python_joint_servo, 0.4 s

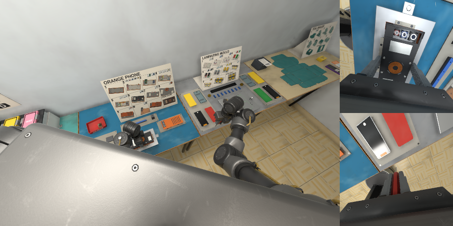R joints 26 -10 22 76 -68 -109 -150, 532 -212 140, 0 0 -100, 36 -93 0, 16. L joints -14 -4 14 105 -24 -90 -43, 310 288 34, 0 0 -100, 80 60 0, 79. Torso joints 945. Base. Camera 116 17 841, 50 13 -86, 26 -97 0
right.servo_j([0.453, -0.178, 0.376, 1.329, -1.183, -1.909, -2.622])
right.gripper.move(0.016)
left.servo_j([-0.245, -0.062, 0.242, 1.825, -0.425, -1.569, -0.747])
left.gripper.move(0.079)
torso.move(0.945)
base.move(0.000, 0.000, 0.000)

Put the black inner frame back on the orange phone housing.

right.gripper.move(0.000)
left.servo_j([-0.250, -0.062, 0.239, 1.828, -0.425, -1.566, -0.745])
left.gripper.move(0.069)
